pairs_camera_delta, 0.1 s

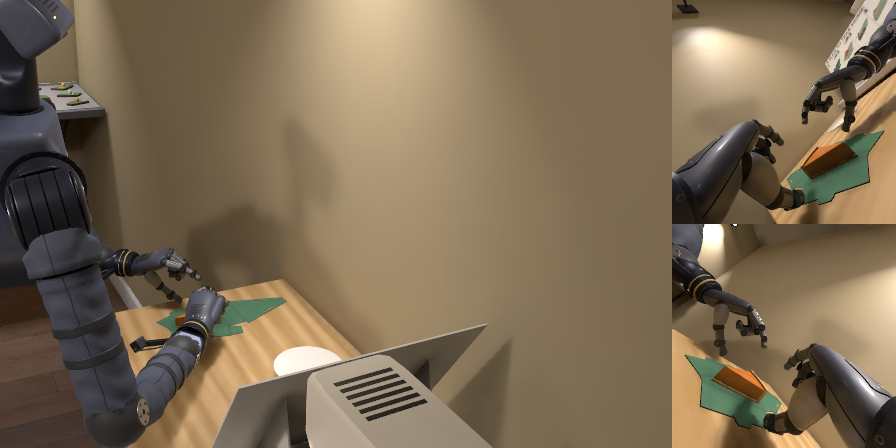R -274 194 1702, 18 23 96, 3 -97 23, 49, tips 15 3 124, 15 90 125, 6 44 75, -10 40 66, -22 40 59. L -346 147 1798, 77 61 17, -60 61 52, 49, tips 15 -3 124, 15 -91 126, 6 -43 74, -9 -40 66, -21 -39 60. Camera 926, 6 -92 -39

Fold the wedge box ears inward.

R: position x=+0 y=+3 z=+3 rotation rx=-0.1 ry=+0.0 rz=+0.0 grip=-1 thumb thumb_x=+0 thumb_y=+0 thumb_z=+0 index index_x=+1 index_y=+0 index_z=+0 middle middle_x=+0 middle_y=+0 middle_z=+0 ring ring_x=+0 ring_y=+0 ring_z=+0 little little_x=+0 little_y=+0 little_z=+0 | L: position x=+0 y=+4 z=+2 grip=-1 thumb thumb_x=+0 thumb_y=+0 thumb_z=+0 index index_x=+0 index_y=+0 index_z=+0 middle middle_x=+0 middle_y=+0 middle_z=+0 ring ring_x=+0 ring_y=+0 ring_z=+0 little little_x=+0 little_y=+0 little_z=+0
